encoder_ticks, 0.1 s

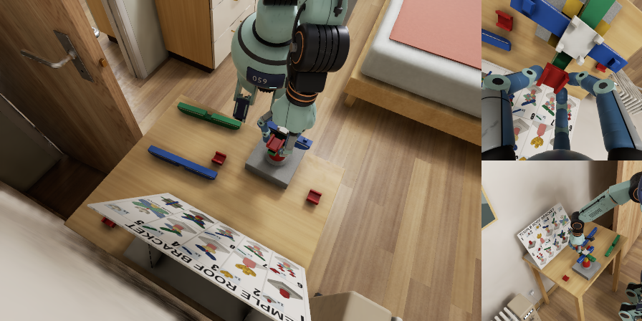R joints -14 15 107 -9 43 -53, 455 97 185, 12 -4 -99, 29 96 -1, 29, tips 0 -37 147, 13 8 147, -14 8 146. Torso joints 242. Camera 822 60 709, -49 -8 -87, -24 97 5
1888,2214,3271,1942,2540,1443,29,0,-37,147,13,8,147,-14,8,146,242

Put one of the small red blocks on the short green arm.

1888,2213,3272,1942,2538,1443,15,0,-26,144,11,1,145,-11,1,144,242
